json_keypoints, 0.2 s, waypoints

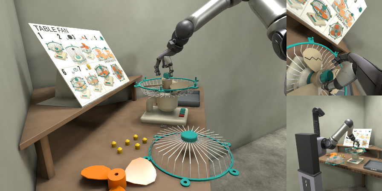R 502 -244 969, 0 0 -100, 87 -50 0, 59, tips 9 1 104, 20 73 105, 5 73 105, -8 34 55. Base. Camera 349 541 1096, 30 -92 -27, -95 -30 -4
{"arm": {"points": [502.1, -244.2, 1088.8, 467.6, -224.1, 968.9, 536.1, -263.4, 968.6], "thumb": [9.2, 1.1, 104.0], "index": [20.2, 72.8, 105.4], "middle": [4.8, 72.5, 105.3], "ring": [-8.3, 33.6, 55.4]}, "base": [0.0, 0.0, 0.000]}

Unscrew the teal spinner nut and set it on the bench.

{"arm": {"points": [491.3, -237.9, 1088.0, 462.5, -221.0, 968.1, 519.7, -253.9, 967.9], "thumb": [12.2, 2.1, 105.0], "index": [20.2, 60.8, 105.4], "middle": [4.8, 60.5, 105.3], "ring": [-8.3, 33.6, 54.8]}, "base": [0.0, 0.1, 0.000]}
